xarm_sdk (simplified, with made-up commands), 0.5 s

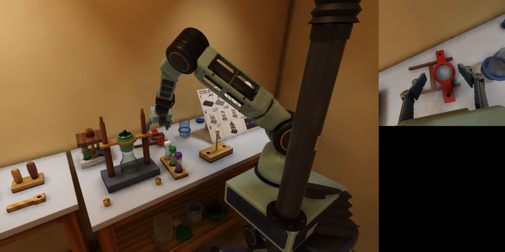R 683 108 817, 63 -13 -77, -21 -98 0, 96. Base. Camera -260 537 1278, 76 -51 -40, -56 -83 -1
arm.set_servo_cartesian([682.8, 107.6, 816.6, -179.7, -39.8, -12.3])
arm.set_gripper_position(589)
base.move(0.0, 0.0, 0.0)

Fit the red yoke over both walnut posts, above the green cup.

arm.set_servo_cartesian([684.4, 105.4, 814.4, -180.0, -39.8, -13.0])
base.move(0.0, 0.1, 0.0)
